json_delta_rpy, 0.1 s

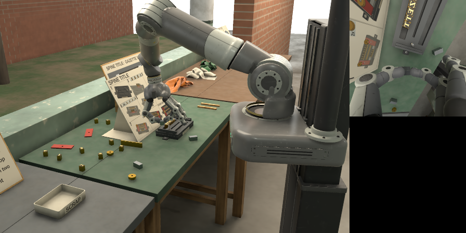R 438 -413 890, -18 6 -98, -98 2 18, 11, tips 0 -19 157, 30 96 176, 0 15 160, -30 98 175. Base. Camera 214 1041 1462, 11 -93 -35, -99 -12 0

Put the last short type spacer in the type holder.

{"arm": {"position": {"x": -0.1, "y": -21.7, "z": -3.4}, "rotation": {"roll": 0.1, "pitch": -0.1, "yaw": -4.3}, "grip": 0.00}}
